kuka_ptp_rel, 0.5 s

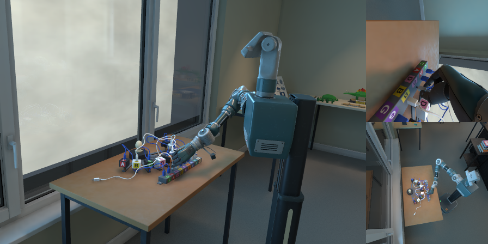R joints 32 88 -79 126 -22 -19 29, 415 -283 63, 66 -29 -69, 33 94 -7, 2, tips 19 34 125, 16 57 126, 7 45 63, -10 43 56, -22 42 51. Torso joints 732. Base. Camera 281 1247 714, 6 -96 -26, -99 -8 7

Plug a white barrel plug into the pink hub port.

PTP_REL {A1 -0.47, A2 0.06, A3 -0.12, A4 -0.16, A5 -1.85, A6 0.03, A7 1.60}
GRIP(0.0)
SET_thumb({thumb_x -1.4, thumb_y 3.2, thumb_z -1.5})
SET_index({index_x 0.0, index_y -3.3, index_z -1.9})
